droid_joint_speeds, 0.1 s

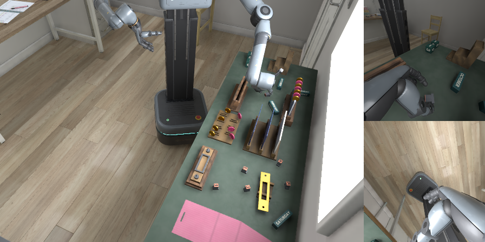R joints -33 59 12 134 -90 92 -64, 249 -180 219, -10 91 -39, -20 -41 -89, 96, tips 17 -13 122, 29 106 123, 6 107 125, -18 107 121. L joints 52 40 -70 55 78 -105 -115, 505 395 44, -10 60 -79, 88 42 21, 27, tips 17 -17 124, 26 -76 125, 6 -44 75, -13 -40 67. Torso joints 725. Base. Camera 1547 -211 1009, -66 10 -74, 12 99 2

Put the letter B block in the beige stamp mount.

[0.00, 0.00, 0.00, 0.00, 0.00, 0.00, 0.00, 0.00, 0.000, 0.000, 0.000, 0.000, 0.000, 0.000, 0.000, 0.000, 0.000, 0.000, 0.000, 0.000, -0.01, -0.05, -0.02, -0.12, -0.02, 0.05, -0.07, 0.72, 0.000, 0.000, 0.000, 0.000, 0.000, 0.000, 0.000, 0.000, 0.000, 0.000, 0.000, 0.000, -0.001, 0.000, 0.000, 0.00]
